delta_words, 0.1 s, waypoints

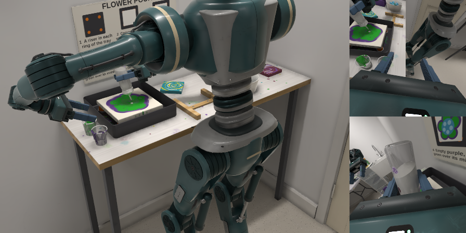R -244 596 1335, -93 12 -33, -29 26 92, 47. L -291 569 1006, 77 49 40, 46 1 -89, 72. Base. Camera 758, -1 51 86, 100 3 0

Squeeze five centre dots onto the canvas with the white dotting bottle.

R right 1 down 1 away 18 tipaway 1 close 1 L right 0 tipright 1 B500500500
